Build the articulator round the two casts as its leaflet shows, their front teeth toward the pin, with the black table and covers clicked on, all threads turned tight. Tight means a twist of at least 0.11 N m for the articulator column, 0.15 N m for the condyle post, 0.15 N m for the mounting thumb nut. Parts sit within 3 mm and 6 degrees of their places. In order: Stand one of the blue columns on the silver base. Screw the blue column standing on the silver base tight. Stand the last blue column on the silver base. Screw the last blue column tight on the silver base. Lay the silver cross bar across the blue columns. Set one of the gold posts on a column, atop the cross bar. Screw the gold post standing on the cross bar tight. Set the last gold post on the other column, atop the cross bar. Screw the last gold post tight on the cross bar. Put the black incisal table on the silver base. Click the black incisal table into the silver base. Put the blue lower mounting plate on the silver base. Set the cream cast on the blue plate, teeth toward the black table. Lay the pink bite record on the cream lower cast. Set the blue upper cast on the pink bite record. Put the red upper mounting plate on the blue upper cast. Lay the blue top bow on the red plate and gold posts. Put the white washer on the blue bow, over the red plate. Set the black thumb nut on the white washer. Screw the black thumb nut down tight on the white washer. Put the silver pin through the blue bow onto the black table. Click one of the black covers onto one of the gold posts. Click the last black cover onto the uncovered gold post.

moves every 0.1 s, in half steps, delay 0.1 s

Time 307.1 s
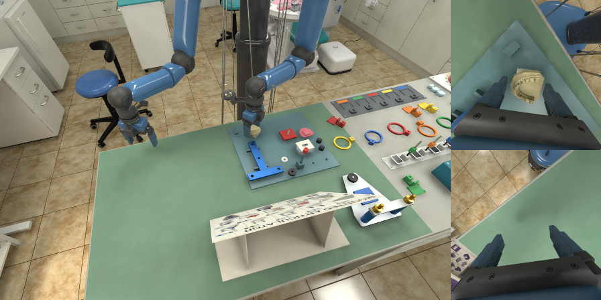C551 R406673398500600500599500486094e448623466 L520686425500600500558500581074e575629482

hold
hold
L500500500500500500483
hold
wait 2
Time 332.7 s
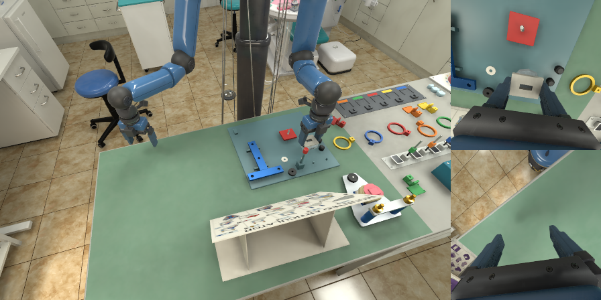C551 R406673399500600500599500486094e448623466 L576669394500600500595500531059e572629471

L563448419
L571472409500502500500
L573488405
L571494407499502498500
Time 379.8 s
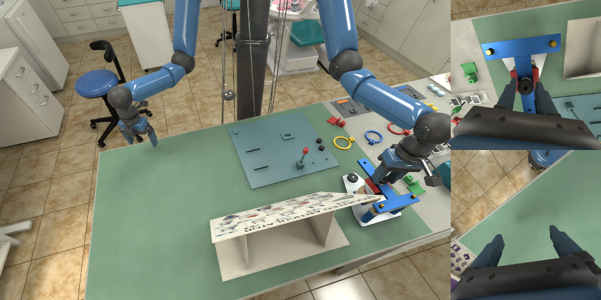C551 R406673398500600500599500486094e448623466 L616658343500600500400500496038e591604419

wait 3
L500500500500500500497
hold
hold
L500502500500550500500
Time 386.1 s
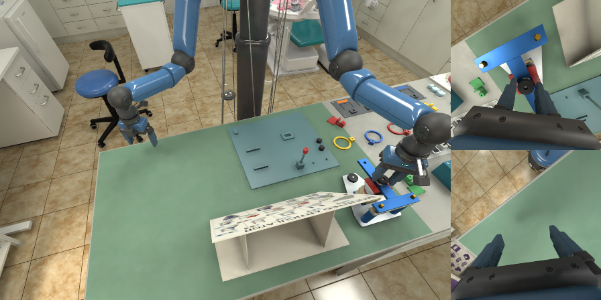C551 R406673398500600500599500486094e448623466 L616658343500600500401500514037e591604419

hold
L498500501500498500500
hold
hold
L500504500500550500496
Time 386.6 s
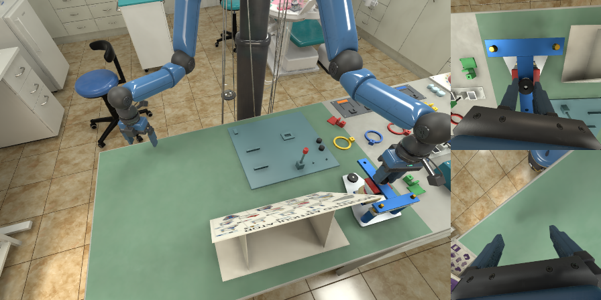C551 R406673398500600500599500486094e448623466 L616658343500600500400500495031e591604419

L500506500500598500500
L500506500500614500500
L500506500500616500500
L500506500500616500500
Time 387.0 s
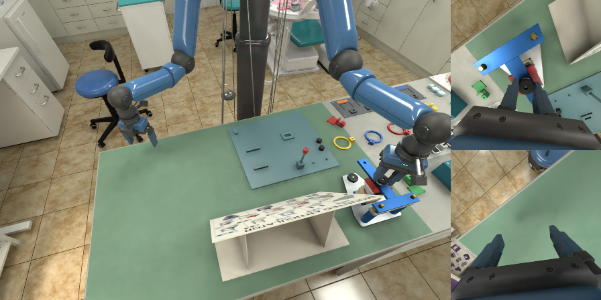C551 R406673399500600500599500486094e448623466 L616658343500600500420500560031e591604419

L500506500500616500500
L500506500500616500500
L498506501502616499500
L498506501502616499500
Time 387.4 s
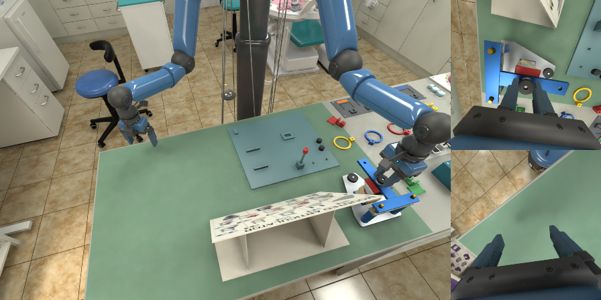C551 R406673399500600500599500486094e448623466 L616658343500600499485501599031e591604419

L500506500501618502500
L501506502501618502500
L501504502500616500500
L500504500500616500500
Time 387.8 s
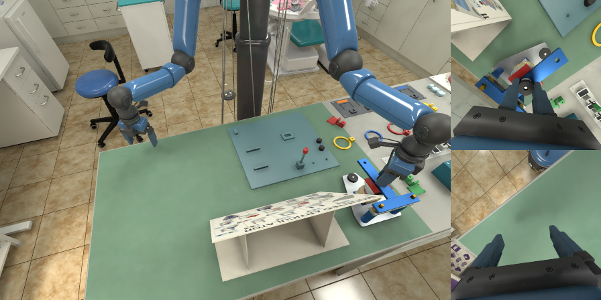C551 R406673399500600500599500486094e448623466 L616658343500600500567500574029e591604419

L500504500500616500500
L500504500500616500500
L500504500500616500500
L500504500500616500500
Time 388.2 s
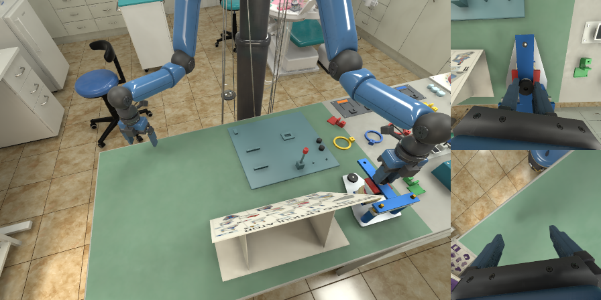C551 R406673399500600500599500486094e448623466 L616658343500600500599500484029e591604419

L500504500500616500500
L500504500500616500500
L500504500500616500500
L498504501500616500500
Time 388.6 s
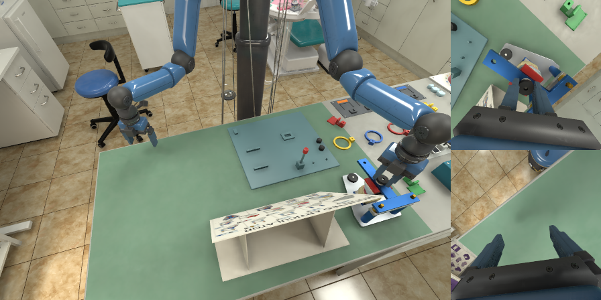C551 R406673399500600500599500486094e448623466 L616658343500600500550500414029e591604419

L498504501500616500500
L498504501500618500500
L498504501500618500500
L498502501500616500500
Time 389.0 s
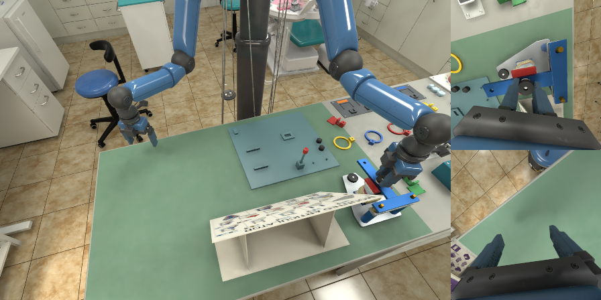C551 R406673398500600500599500486094e448623466 L616658343500600500465500407029e591604419

L498498501500608500508
L498498501500568500500
hold
hold
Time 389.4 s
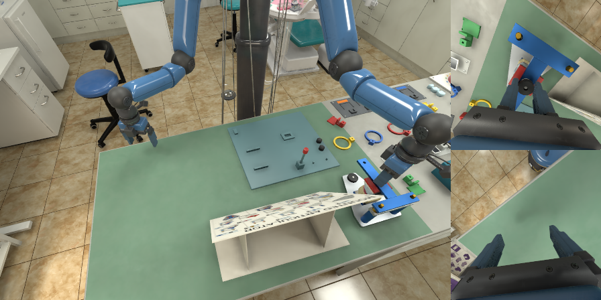C551 R406673398500600500599500486094e448623466 L616658343500600500416500445037e591604419

L501498502500492500500
L500500500500452500500
L502500499500406500500
L500500500500388500500
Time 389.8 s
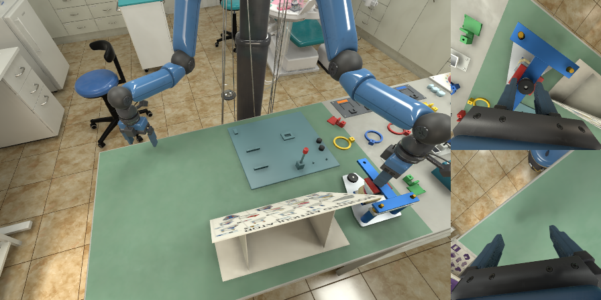C551 R406673399500600500599500486094e448623466 L616658343500600500433500426037e591604419

L500498500500386500500
L500498500500386500500
L500498500500386500500
L501500502500384500500
